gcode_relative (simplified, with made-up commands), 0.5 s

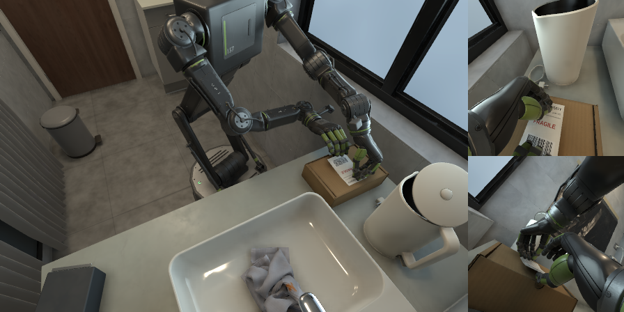R 570 5 105, 77 -34 -54, 48 -25 84, 38, tips 14 16 125, 22 69 125, 4 69 126, -12 70 122, -27 72 109. L 656 -29 89, 4 -43 -90, -97 -23 7, 0, tips 15 -43 124, 21 -54 126, 4 -50 125, -12 -54 118, -27 -54 109. Base. Camera 700 -627 742, -46 45 -77, 71 70 -2

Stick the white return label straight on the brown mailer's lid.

T1 G91 G1 X-17.0 Y6.3 Z-0.5 A0.0 B0.0 C0.0 S34.4
T1 M100 (thumb) 0.8 8.0 0.2
T2 G91 G1 X0.0 Y0.0 Z0.0 A0.0 B0.0 C0.0 S0.2
